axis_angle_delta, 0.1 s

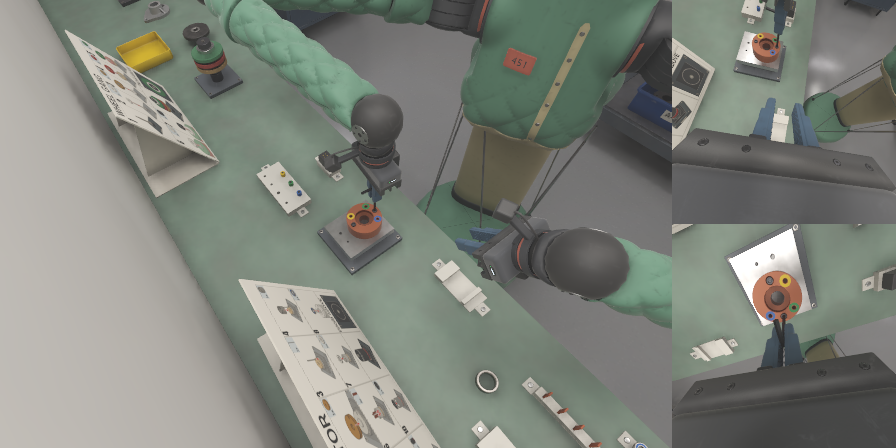R 566 -193 136, 0 0 -100, -51 -86 0, 4. L 622 21 208, -28 -65 -71, -91 40 0, 25. Base. Camera 1000 23 809, -42 -32 -85, -51 86 -7

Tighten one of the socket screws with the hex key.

right position: 0.0 0.0 0.0; rotation: -0.01 -0.01 -1.00 27.3; gripper: 0.0
left position: 0.0 0.0 0.0; rotation: -0.68 -0.18 0.71 0.1
base: 0.0 0.0 0.0
